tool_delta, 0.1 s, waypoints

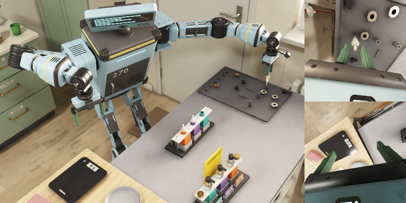R -333 1037 1185, 0 100 0, 83 0 55, 110. L 597 1225 1731, 0 100 0, -66 0 -75, 31. Base. Camera 1362, -4 63 78, 100 6 0

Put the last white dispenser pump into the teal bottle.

R500500500500500500500 L500500512501500500500 B500500500
